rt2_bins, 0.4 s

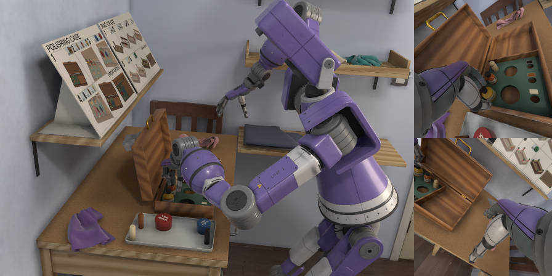R 310 -454 232, 0 0 -100, 100 0 0, 96, tips 15 -12 123, 21 106 124, 4 106 125, -13 107 122. L 508 -26 107, 0 -1 -100, -53 85 -1, 39, tips 15 -20 124, 23 -74 125, 6 -74 125, -10 -40 66. Base. Camera 367 1209 826, 3 -92 -39, -100 -5 5

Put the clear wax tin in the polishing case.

0 128 128 128 128 128 128 0 128 128 128 128 128 128 128 128 128 128 128 128 87 168 128 129 128 167 123 128 131 128 128 125 128 128 124 128 128 128 128 128 128 128
